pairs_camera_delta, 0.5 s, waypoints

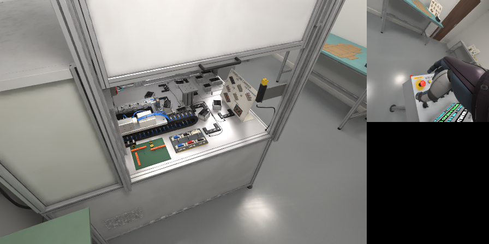R 384 -1210 2706, 2 72 69, 92 27 -30, 37, tips 13 5 104, 12 74 105, 5 36 62, -8 33 55, -18 33 50. Base. Camera 1252, 0 -72 -69

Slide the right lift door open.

position x=+0 y=+1 z=+0 rotation rx=+0.0 ry=+0.0 rz=+0.0 grip=+1 thumb thumb_x=+0 thumb_y=+0 thumb_z=+0 index index_x=+0 index_y=+0 index_z=+0 middle middle_x=+0 middle_y=+0 middle_z=+0 ring ring_x=+0 ring_y=+0 ring_z=+0 little little_x=+0 little_y=+0 little_z=+0 | base forward=-121 left=+77 turn_left=-0.5
